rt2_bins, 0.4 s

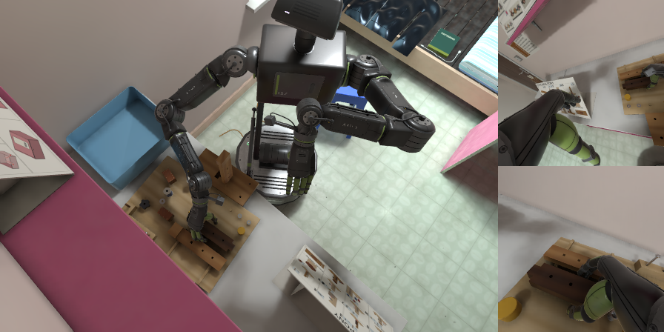R 576 -272 40, 21 37 -91, 88 -48 1, 60, tips 15 9 124, 24 84 126, 7 83 125, -10 40 66, -21 39 60. L 425 -3 352, 0 0 -100, -100 0 0, 96, tips 15 12 123, 21 -106 124, 4 -106 125, -13 -107 122, -28 -104 102. Base. Camera 762 -107 1261, -36 -3 -93, -11 99 1

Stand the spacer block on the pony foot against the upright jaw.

0 128 128 128 128 128 128 120 128 132 128 128 125 128 128 123 128 128 128 128 128 128 128 128 128 128 128 128 128 0 128 128 128 128 128 128 128 128 128 128 128 128 128 128 128 128 128 128
